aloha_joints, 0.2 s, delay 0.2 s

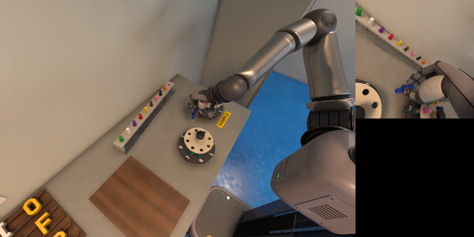R joints 138 36 51 128 -103 -68 104, 447 -67 167, 0 0 -100, 97 -24 0, 6, tips 13 30 104, 20 48 105, 6 49 106, -8 36 47. Torso joints 771. Base. Camera 304 323 630, 30 -54 -79, -82 -57 8
[2.403, 0.622, 0.895, 2.235, -1.795, -1.179, 1.811, 0.07, 0.013, 0.030, 0.104, 0.020, 0.048, 0.105, 0.006, 0.049, 0.106, -0.008, 0.036, 0.047, 0.771, 0.000, 0.000, 0.000]

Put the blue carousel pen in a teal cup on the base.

[2.418, 0.586, 0.929, 2.333, -1.790, -1.178, 1.886, 0.00, 0.012, 0.036, 0.102, 0.020, 0.046, 0.104, 0.005, 0.045, 0.104, -0.008, 0.036, 0.047, 0.771, 0.000, 0.000, 0.000]
